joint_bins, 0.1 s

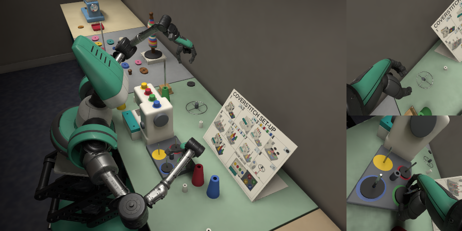R joints 91 66 -67 114 112 -72 -48, 483 -162 35, 1 0 -100, -1 100 0, 33, tips 16 15 109, 15 81 110, 7 45 63, -10 43 56, -22 42 51. L joints 142 59 -78 97 88 -97 38, 558 264 317, -1 0 -100, -100 0 1, 39, tips 15 -20 125, 24 -73 126, 6 -74 126, -10 -40 66, -21 -39 60. Torso joints 89. Base. Camera 305 -1005 1008, 11 77 -63, 99 -15 0

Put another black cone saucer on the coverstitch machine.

128 129 129 128 129 127 128 115 128 128 129 128 128 127 128 128 130 128 128 128 128 128 128 128 128 128 128 128 128 128 103 128 128 128 128 128 128 128 128 128 128 128 128 128 128 128 128 128 128 128
